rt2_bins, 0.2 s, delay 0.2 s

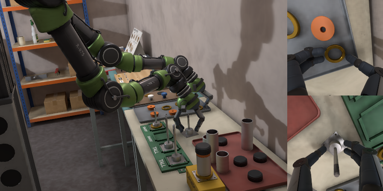R 563 -18 867, -3 1 -100, -82 57 3, 43, tips 0 -31 145, 12 30 147, -12 29 147. L 714 195 849, 4 -2 -100, 83 -55 5, 48, tips 0 33 129, 12 -32 131, -12 -32 130. Base. Camera 68 -1099 1439, 27 91 -33, 94 -31 -10

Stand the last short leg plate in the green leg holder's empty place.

0 127 128 129 128 128 130 167 128 128 128 128 128 128 128 128 128 128 128 128 128 128 128 158 128 128 128 128 128 128 128 128 128 128 128 128
